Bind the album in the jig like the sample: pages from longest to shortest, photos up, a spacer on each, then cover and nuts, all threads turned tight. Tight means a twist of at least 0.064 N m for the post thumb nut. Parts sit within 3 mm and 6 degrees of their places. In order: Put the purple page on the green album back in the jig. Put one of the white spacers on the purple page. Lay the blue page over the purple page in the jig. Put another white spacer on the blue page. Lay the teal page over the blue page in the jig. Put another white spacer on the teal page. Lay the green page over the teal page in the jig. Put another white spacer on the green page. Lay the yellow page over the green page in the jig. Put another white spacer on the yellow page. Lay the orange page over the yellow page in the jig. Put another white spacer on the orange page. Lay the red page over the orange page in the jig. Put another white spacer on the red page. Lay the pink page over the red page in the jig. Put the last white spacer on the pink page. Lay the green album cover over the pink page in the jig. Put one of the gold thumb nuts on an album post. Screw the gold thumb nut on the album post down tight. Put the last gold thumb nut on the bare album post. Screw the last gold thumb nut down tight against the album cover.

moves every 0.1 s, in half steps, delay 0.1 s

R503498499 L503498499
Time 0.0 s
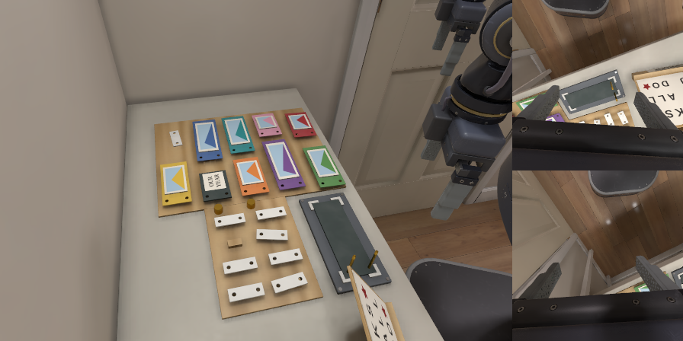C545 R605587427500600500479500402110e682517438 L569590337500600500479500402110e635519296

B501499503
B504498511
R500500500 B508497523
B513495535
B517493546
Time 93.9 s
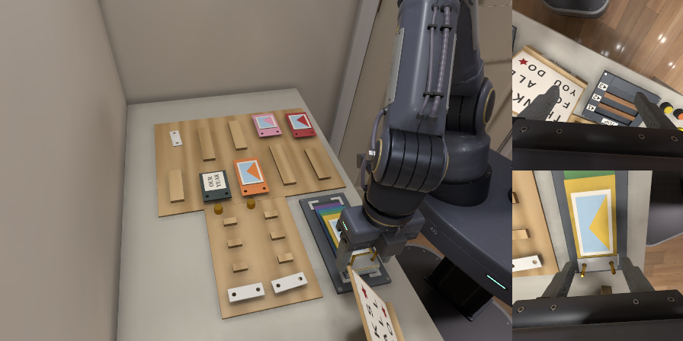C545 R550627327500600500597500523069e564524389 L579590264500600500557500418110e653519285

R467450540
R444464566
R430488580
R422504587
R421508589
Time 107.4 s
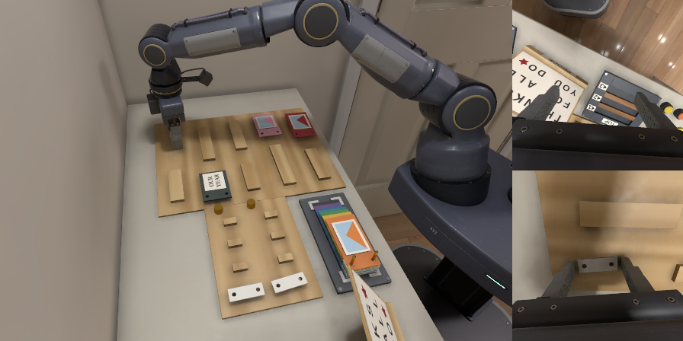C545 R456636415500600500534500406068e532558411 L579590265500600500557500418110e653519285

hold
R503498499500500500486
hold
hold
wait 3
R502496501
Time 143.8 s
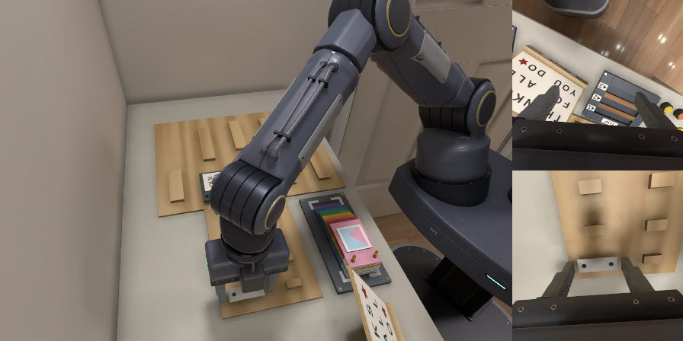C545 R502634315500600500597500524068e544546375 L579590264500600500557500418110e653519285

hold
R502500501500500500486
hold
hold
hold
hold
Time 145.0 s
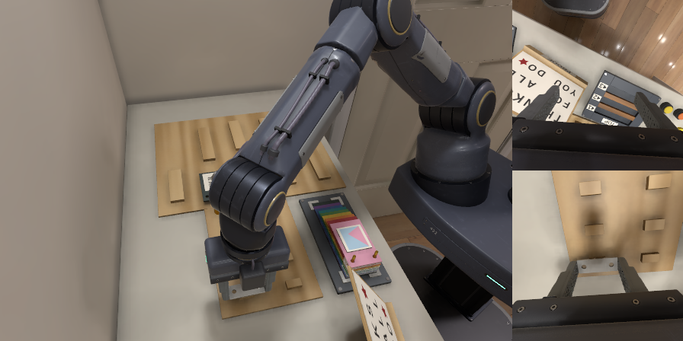C545 R502631315500600500597500524058e544545376 L579590264500600500557500418110e654519285

R565440516
R587464522
R602482525
R607488525
R608492526
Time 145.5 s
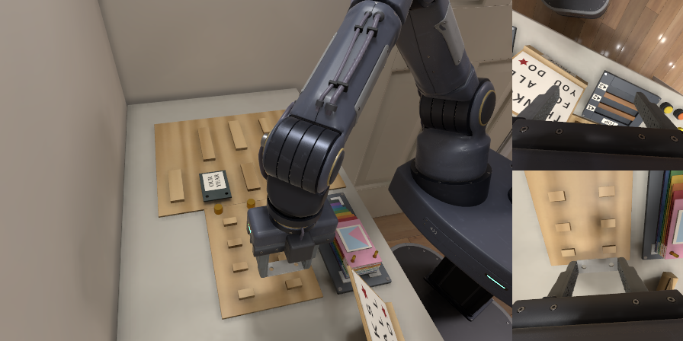C545 R519619319500600500597500524058e554532384 L579590264500600500557500418110e653519285

R605494527
R602492525
R595494525
R570506519
R539518510
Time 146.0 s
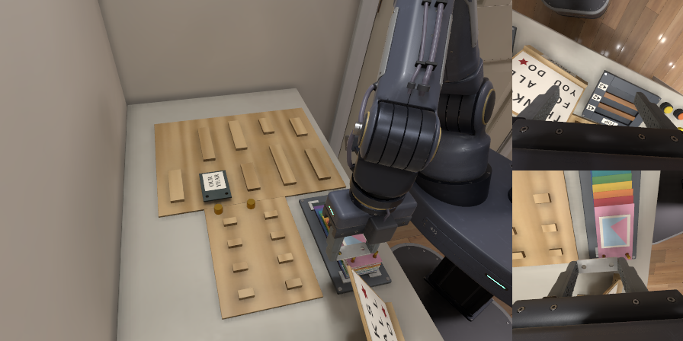C545 R545618326500600500597500524058e565523393 L579590264500600500557500418110e653519285

R517514504
hold
R502498501
hold
R500500500
R500502500
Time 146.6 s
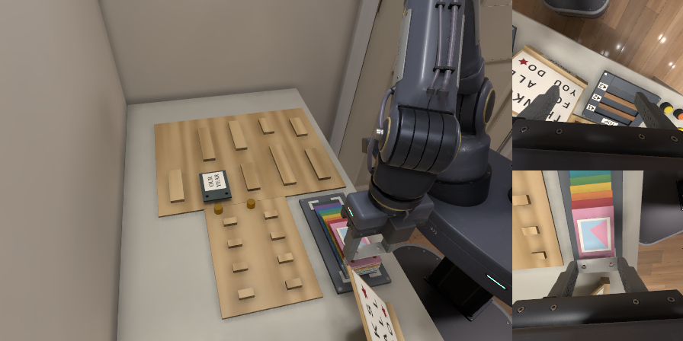C545 R550620327500600500597500524058e566522393 L579590264500600500557500418110e653519285

R500504500
R502508501
R502510501
R502512501
R502512501
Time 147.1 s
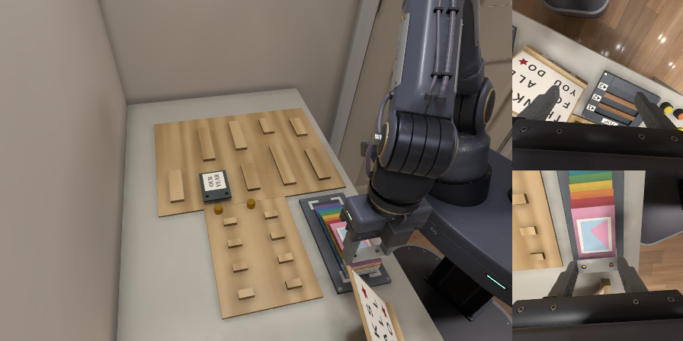C545 R550622327500600500597500524058e566523392 L579590264500600500557500418110e653519285

R502512501
R502510501
R501508503
hold
R502500501
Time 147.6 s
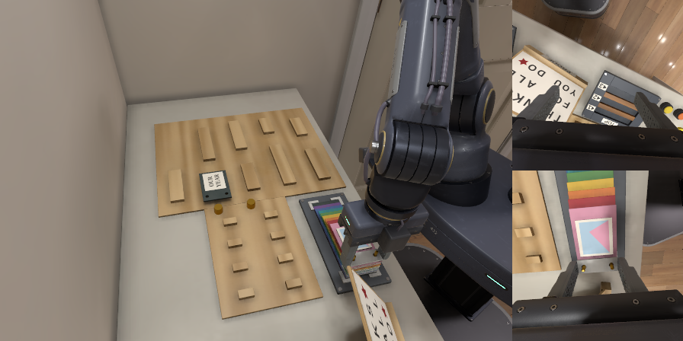C545 R550625327500600500597500524058e565523391 L579590264500600500557500418110e653519285

hold
hold
R502500501500500500511
hold
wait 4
R502492501
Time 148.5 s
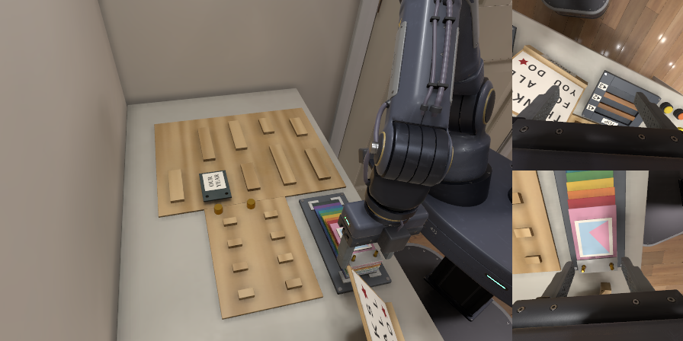C545 R550625327500600500597500524069e565523391 L579590264500600500557500418110e653519285

R499476502
R485466511
R456474532
R429488553
R414498564
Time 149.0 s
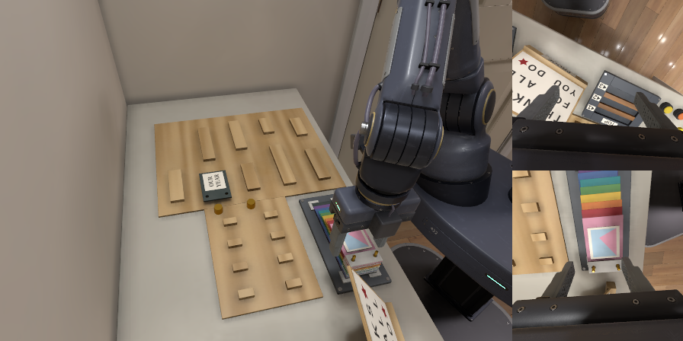C545 R545620331500600500597500524069e566522394 L579590264500600500557500418110e653519285

R410504567
R408506565
R410506567
R409506568
R410506567
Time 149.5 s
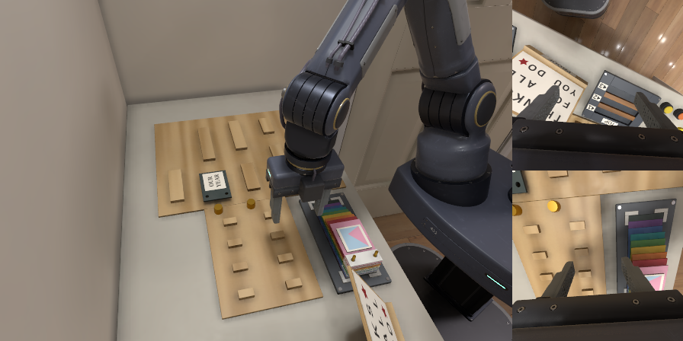C545 R521621347501600500597499524069e562524402 L579590264500600500557500418110e653519285

R408504565
R408504565
R410506567
R411508565
R415512563
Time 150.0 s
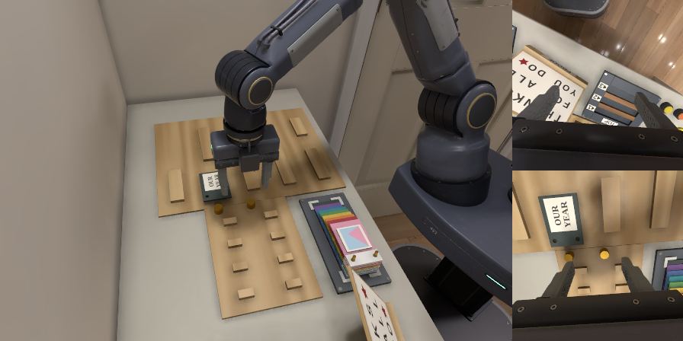C545 R497623364501600500597499524069e555529406 L579590264500600500557500418110e653519285

R429518553501502503500
R457528531
R482530512
R498518503
hold
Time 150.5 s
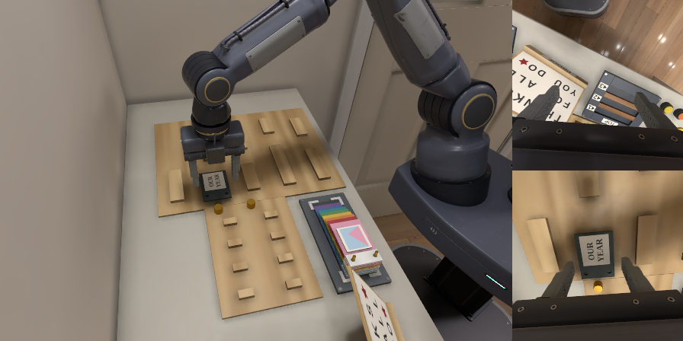C545 R485629373500600500597500523069e547536407 L579590264500600500557500418110e653519285

hold
R501498498
R501502498
R498512499
R498518499500498500500
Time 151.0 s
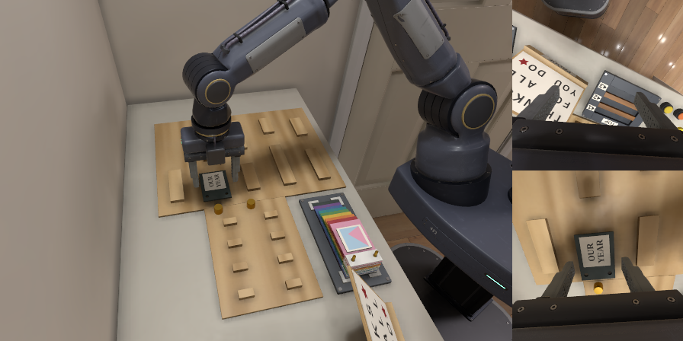C545 R485630373500600500597500523069e547537407 L579590264500600500557500418110e653519285

R500520500
R503514499
R502510501
hold
R500502500
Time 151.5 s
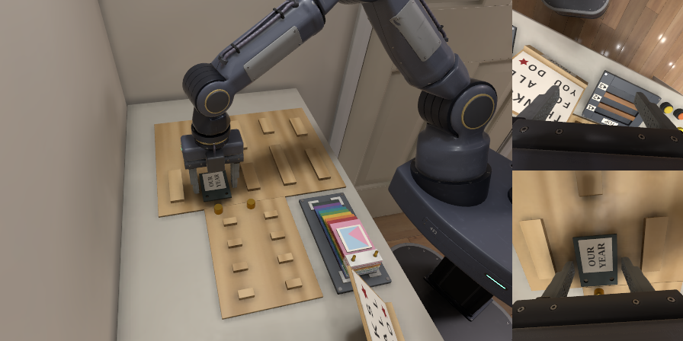C545 R484634373500600500597500524069e545538406 L579590264500600500557500418110e653519285

R503500499500500500485
hold
hold
hold
hold
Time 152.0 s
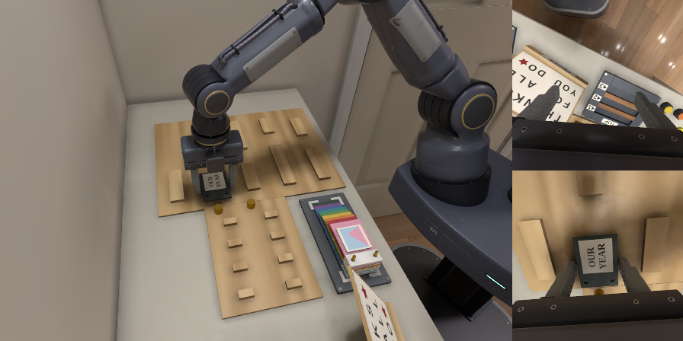C545 R484635373500600500597500524058e545539406 L579590264500600500557500418110e653519285

hold
R503496499
R503484499500500500495
R503466499
R516444491
R533428481
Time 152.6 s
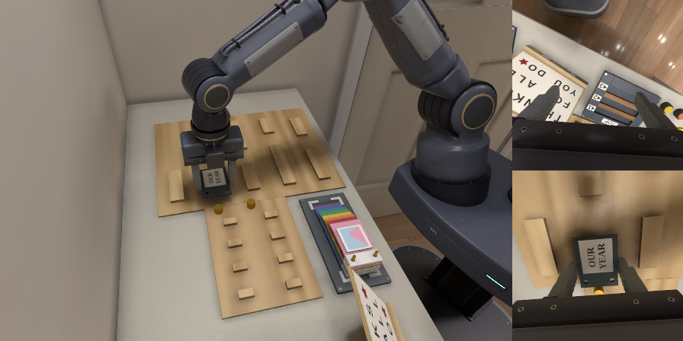C545 R484630373500600500597500524057e546538406 L579590264500600500557500418110e653519285

R558440465
R580464451
R593484443
R597490441
R596494442
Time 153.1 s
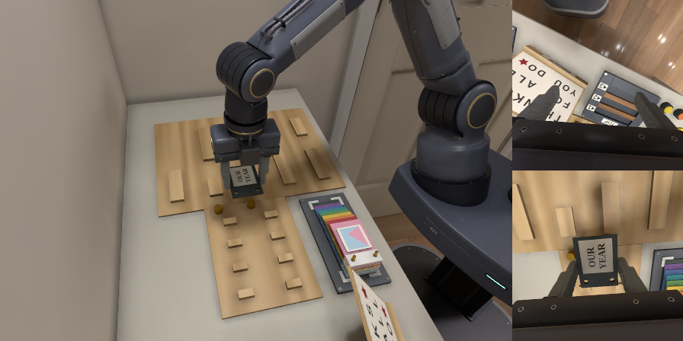C545 R502620362499600500597500524057e557528406 L579590264500600500557500418110e653519285

R597494441
R598494439
R596494442
R599494442
R599494442
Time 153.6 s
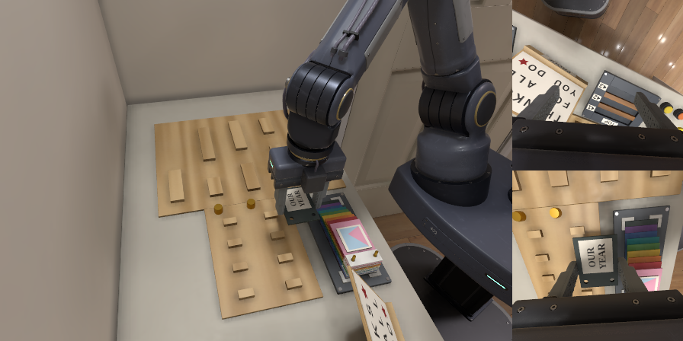C545 R526619347499600500597500524057e565523404 L579590264500600500557500418110e653519285

R597494441
R589496445
R571506457
R543516476
R518516491
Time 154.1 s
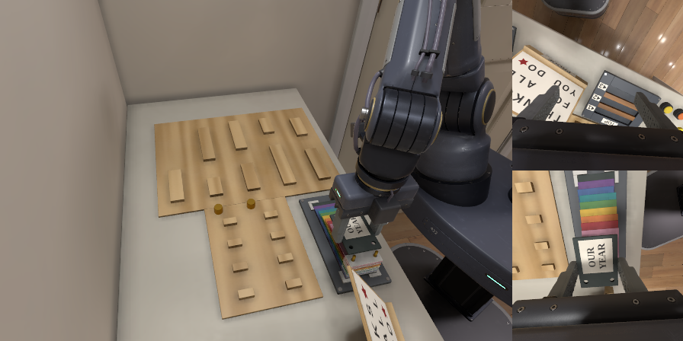C545 R548619334500600501597500524057e568521399 L579590264500600500557500418110e653519285

R507508497
hold
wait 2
R501502503
R501506503
R502508501
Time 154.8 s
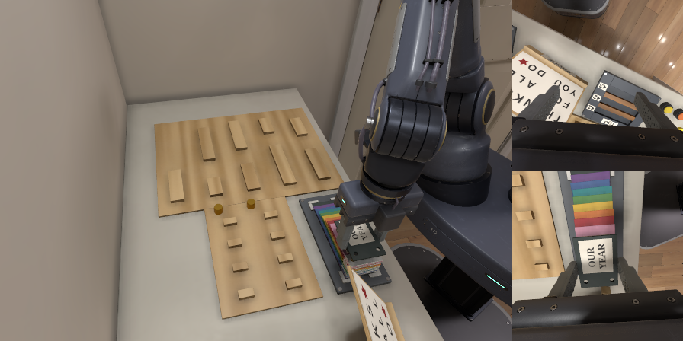C545 R549621333500600500597500524057e568521397 L579590264500600500557500418110e653519285

R502510501
R502510501
R501510503
R500510500
R502508501
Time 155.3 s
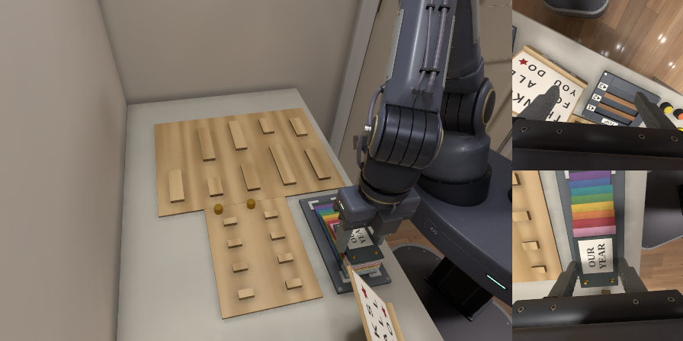C545 R549624333500600500597500524057e567522396 L579590264500600500557500418110e653519285

hold
hold
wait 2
R500498500500500500511
hold
R502500501
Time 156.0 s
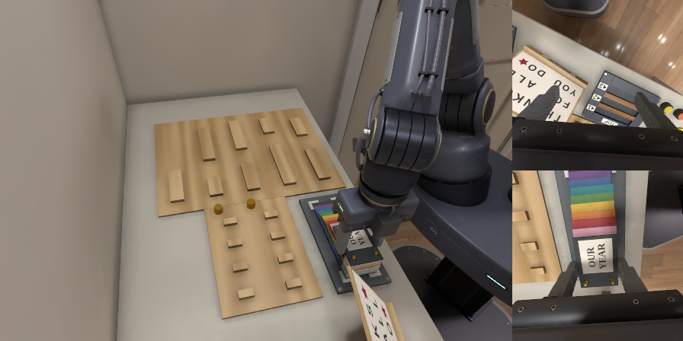C545 R549625333500600500597500524057e566522395 L579590264500600500557500418110e653519285

hold
hold
hold
R501494503
R501478503
